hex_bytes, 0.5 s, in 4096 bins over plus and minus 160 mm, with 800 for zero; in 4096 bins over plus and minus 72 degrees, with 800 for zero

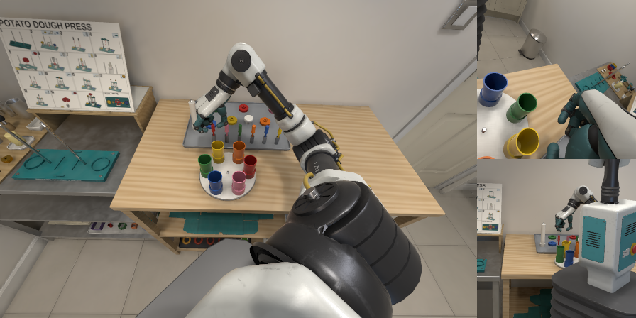R -68 407 429, 0 100 0, -88 0 -48, 17, tips 17 25 106, 17 70 108, 6 43 74, -10 40 66, -21 40 59. Base. Head -44 50. Camera 556, 3 79 61, 100 -4 0

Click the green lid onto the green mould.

4CB6BC7417FF802A35DE980D8358018007C77FD800800800800800800800800800800800800800800
